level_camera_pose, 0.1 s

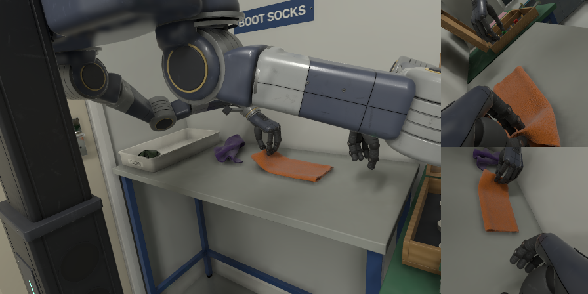R 329 281 687, 0 100 0, -12 0 99, 45, tips 15 17 124, 21 77 125, 4 77 125, -13 77 122, -28 79 109. L 135 331 976, 7 99 -8, -69 10 71, 4, tips 16 -30 124, 22 -49 125, 4 -50 126, -13 -47 122, -28 -49 109. Base. Camera 384, -3 29 96, 99 11 0
R582570422500600500488500599045t500500500i500500500m500500500r500500500l500500500 L534583494507599492431510571004t500500500i500500500m500500500r500500500l500500500 B500500500

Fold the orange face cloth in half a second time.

Ri501500500 L535582493507600493431510571000t501482494i498511495m500506497l500499500
